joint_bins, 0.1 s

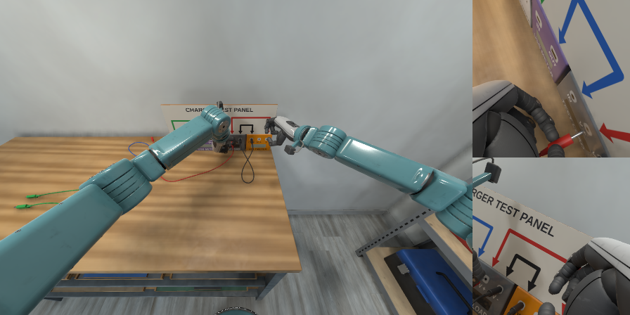R joints 74 44 -71 98 31 -29 62, 653 -114 129, 40 46 -80, 83 19 52, 6, tips 18 32 106, 18 62 108, 6 44 74. L joints 77 4 -60 59 43 -80 153, 685 13 55, 48 -64 -60, -3 -70 72, 1, tips 18 -33 107, 21 -53 110, 7 -45 64. Torso joints 264. Base. Head 0 43. Camera 168 0 474, 73 0 -68, 0 -100 0

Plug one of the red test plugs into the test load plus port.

128 128 128 128 128 128 128 16 128 128 128 128 128 128 128 128 128 128 127 128 124 128 130 126 1 128 128 128 128 128 128 128 128 128 128 128 128 128 128 128
